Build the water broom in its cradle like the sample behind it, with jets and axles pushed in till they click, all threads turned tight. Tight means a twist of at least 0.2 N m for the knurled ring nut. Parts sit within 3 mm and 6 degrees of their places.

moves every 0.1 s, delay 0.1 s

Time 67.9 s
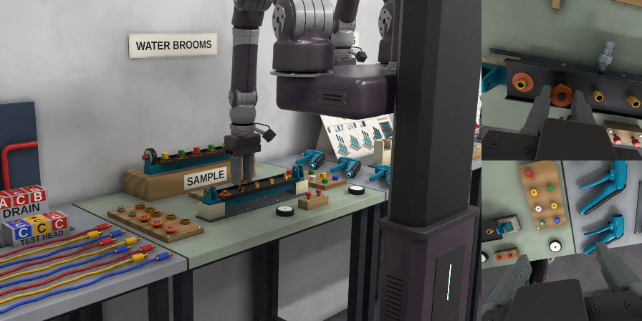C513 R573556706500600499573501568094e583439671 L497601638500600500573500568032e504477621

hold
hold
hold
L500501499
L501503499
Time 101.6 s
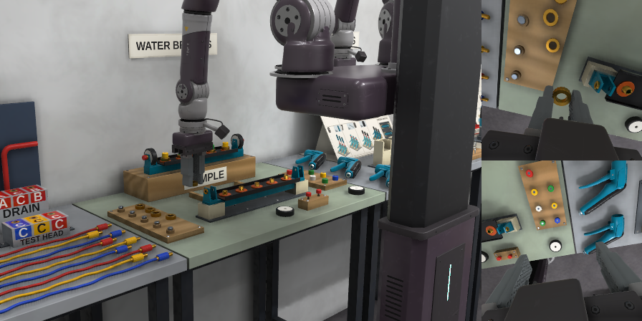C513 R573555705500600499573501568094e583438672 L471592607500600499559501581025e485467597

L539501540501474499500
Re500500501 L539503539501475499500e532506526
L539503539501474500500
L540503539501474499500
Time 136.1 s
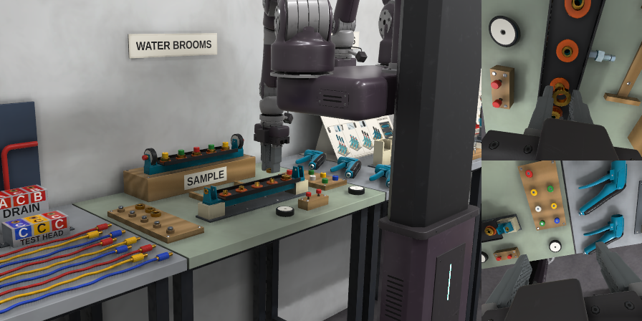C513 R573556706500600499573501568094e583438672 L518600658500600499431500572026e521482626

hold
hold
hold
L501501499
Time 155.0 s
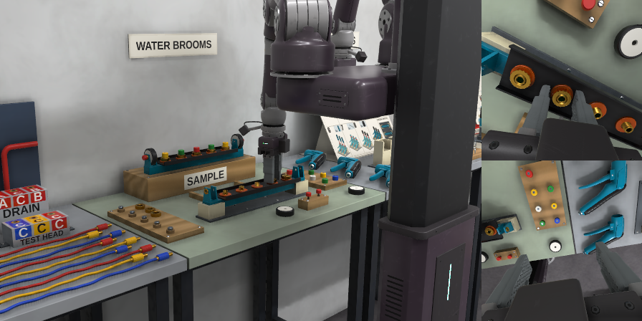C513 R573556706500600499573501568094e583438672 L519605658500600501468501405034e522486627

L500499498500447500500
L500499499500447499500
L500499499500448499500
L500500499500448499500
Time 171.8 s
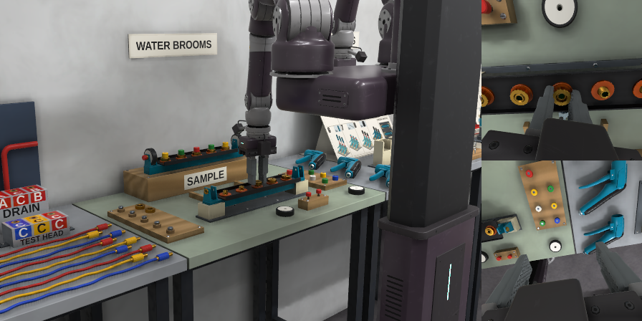C513 R573556706500600499573501568094e583438672 L508604648500600500415500448034e513482623

L500499499501445499500
L500499499500443499500
L500499499500443500500
L500499499500444500500
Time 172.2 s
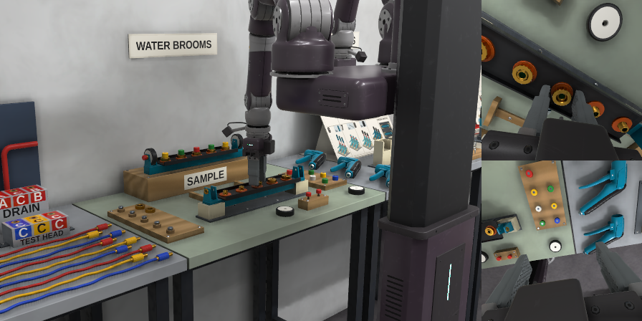C513 R573556706500600499573501568094e583438672 L508604648500600500476500403034e513482623

L500499498500444499500
L500499498500443499500
L500499499500443499500
L500499499501443500500
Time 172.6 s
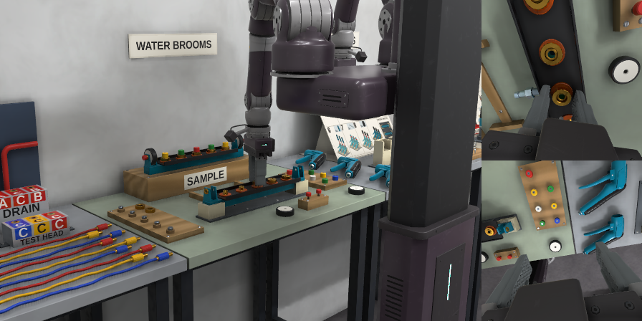C513 R573556706500600499573501568094e583438672 L508604648500600500554500416034e513482623

L500499499501444500500
L500499499500444499500
L500499499500444499500
L500499498500444499500
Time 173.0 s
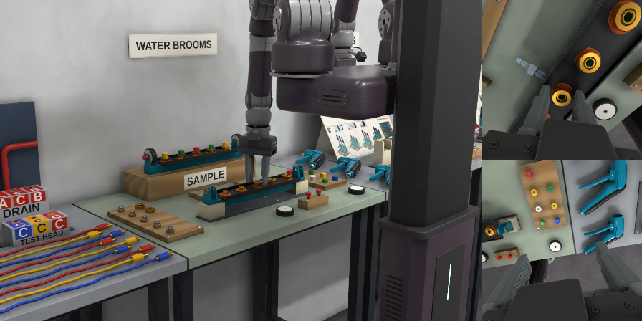C513 R573556706500600499573501568094e583438672 L508604648500600500598500482034e513482623

L500499498501443499500
L500499499501443499500
L500499499500444500500
L500499499500443500500
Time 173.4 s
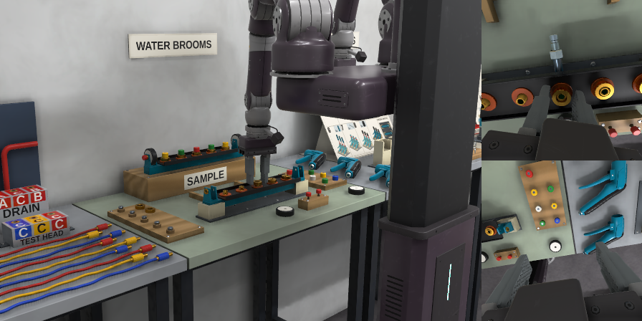C513 R573556706500600499573501568094e583438672 L508604648500600500580500559034e513482623

L500499499501444499500
L500499499501444499500
L500499498500443499500
L500500498500443499500
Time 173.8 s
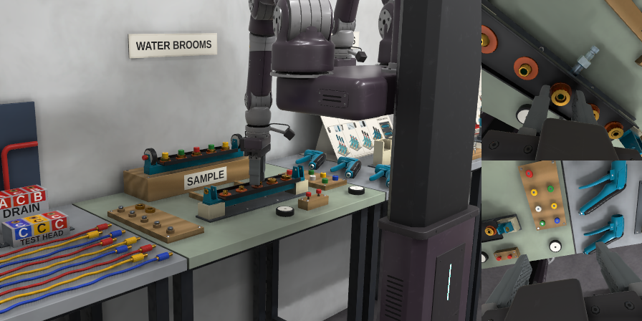C513 R573556706500600499573501568094e583438672 L508604648500600500512500599034e513482623

L500500499501444500500
L500499499501444500500
L500498499501444499500
L500499499500443499500
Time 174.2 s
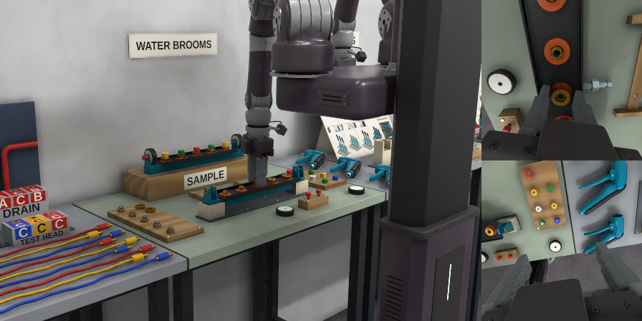C513 R573556706500600499573501568094e583438672 L508604648500600500436499577034e513482623

L500499498500444499500
L500499498500447500500
L500499499501466500500
hold
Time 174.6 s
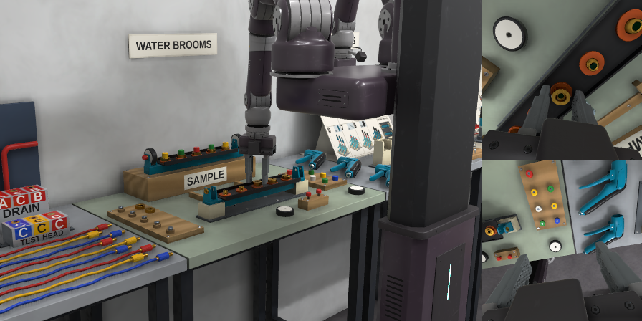C513 R573556706500600499573501568094e583438672 L508604648500600500401500510034e513482623

L500499499500498500500
L500499499500500500482
hold
hold
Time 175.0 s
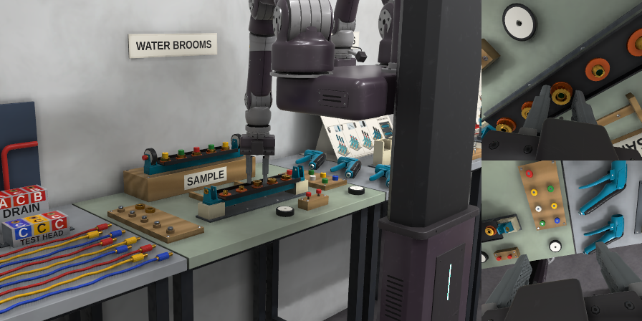C513 R573556706500600499573501568094e583438672 L508604648500600500400500505025e513482623

hold
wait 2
L500500498500523500500
L500500498500546501500
L500500498500555501500
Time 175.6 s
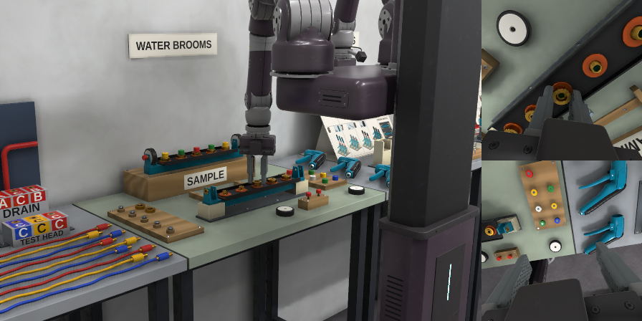C513 R573556706500600499573501568094e583438672 L508604648500600501407500536025e513482623

L500500499499556501500
L500500499499556501500
L500500499500557501500
L499500499500557500500
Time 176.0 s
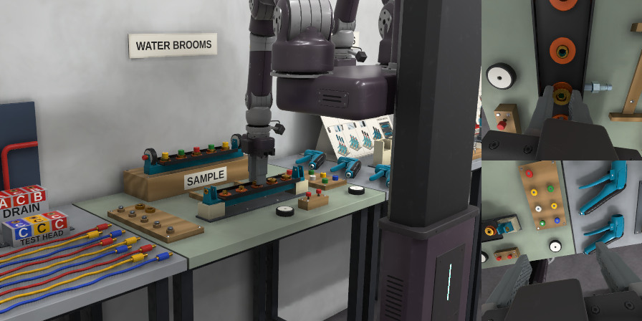C513 R573556706500600499573501568094e583438672 L508604648500600500462500593025e514482624

L499500499500557500500
L499500499500556501500
L500500499500556501500
L500499499500557501500
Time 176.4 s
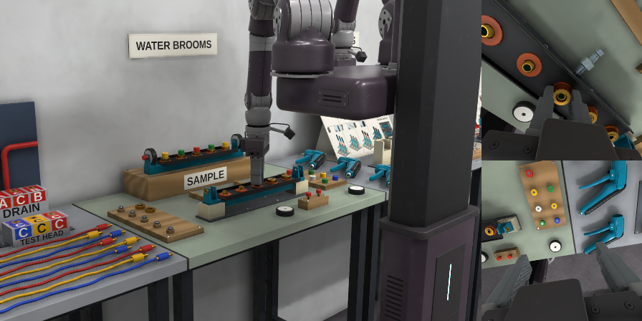C513 R573556706500600499573501568094e583438672 L508604648500600500542500591024e513482624

L500499499500556501500
L500499499500556501500
L500499499500557501500
L500499499500557501500
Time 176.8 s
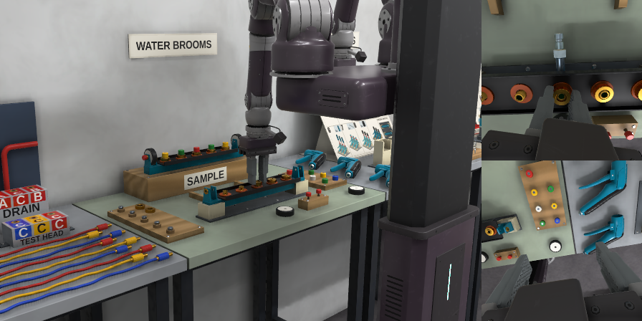C513 R573556706500600499573501568094e583438672 L508604648500600501595500531024e513482624

L500499499500556501500
Re500499500 L500499499500556501500e501502497
L500499499500557501500
L500499499500557501500
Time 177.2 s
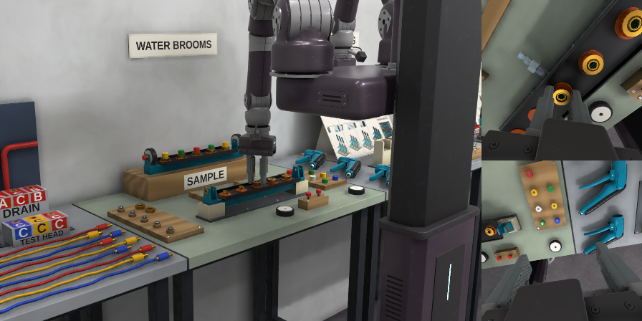C513 R573556706500600499573501568094e583438672 L508604648501600500588500452024e513482623

L500499499500556502500
L500499499500556502500
L500499499500556501500
L500499499500556500500
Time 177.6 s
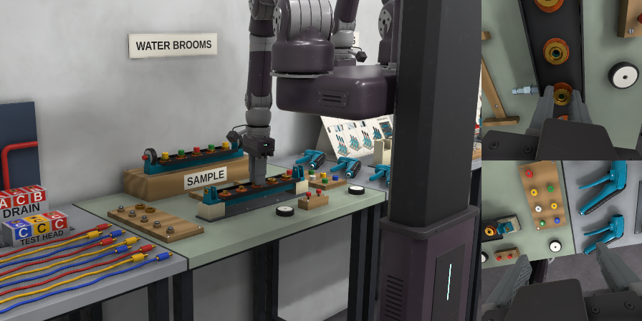C513 R573556706500600499573501568094e583438672 L508604648500600500526500403024e513482624

L500499499500557500500
L500499499500557501500
L500499499500557501500
L500499499500556501500
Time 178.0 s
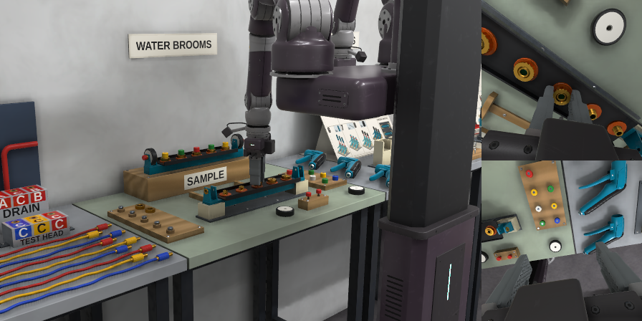C513 R573556706500600499573501568094e583438672 L508604648500600500446500416024e513482624

L500499499500552500500
L500499499500534500500
L500499499500510500510
L500499499500479500500
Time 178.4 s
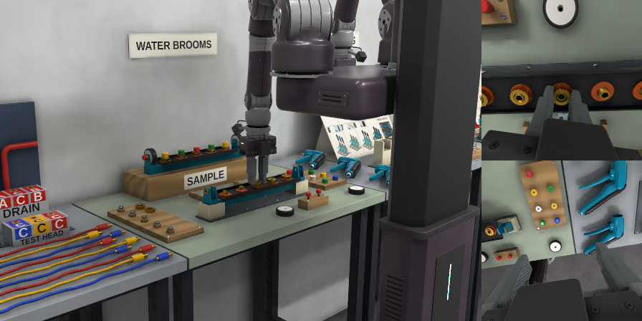C513 R573556706500600499573501568094e583438672 L508604648500600500413500451026e513482624

L500499499500456500500
L500499498501445500500
L500499498501444500500
L500500499500444499500
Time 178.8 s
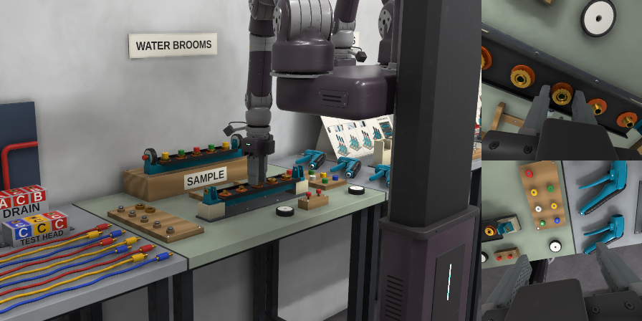C513 R573556706500600499573501568094e583438672 L508604648499600501466500406034e513482624

L500500499500443499500
L500499499500443499500
L500499498501444499500
L500499499501444500500
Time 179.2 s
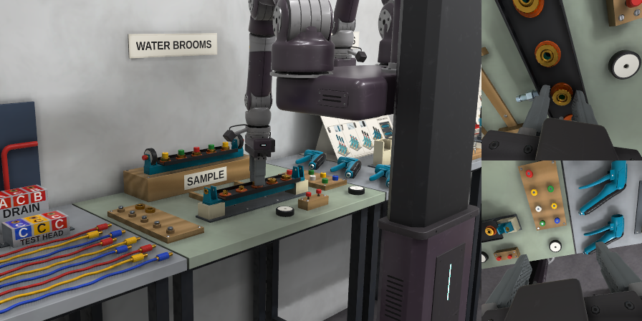C513 R573556706500600499573501568094e583438672 L508604648500600501545500411034e513482624

L500499498500444500500
L500499499500444499500
L500499499500443499500
L500499499500443499500
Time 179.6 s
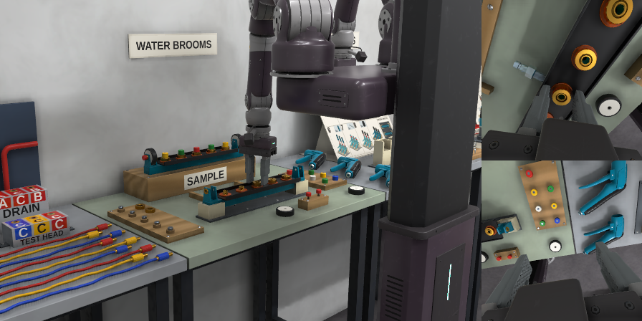C513 R573556706500600499573501568094e583438672 L508604648500600500596500472034e513482624

L500499499501443499500
L500500498501444499500
L500500498500444499500
L500499499500444500500
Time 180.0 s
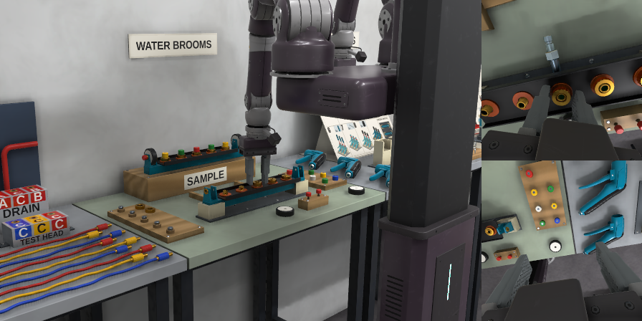C513 R573556706500600499573501568094e583438672 L508604648500600500586500551034e513482624

L500499499500444500500
L500499499501443499500
L500499499501443499500
L500499498501444499500
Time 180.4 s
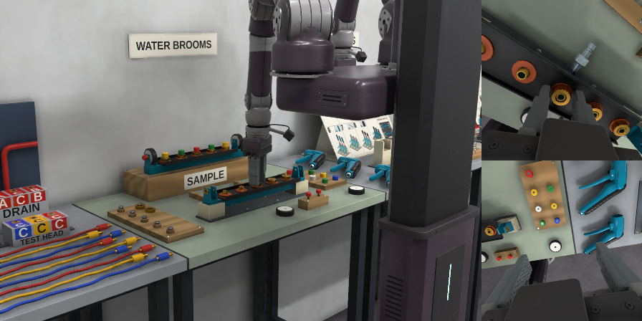C513 R573556706500600499573501568094e583438672 L508604648500600500521500598034e513482624

L500499498500444499500
L500499499500443499500
L500499499500444500500
L500500499500444500500
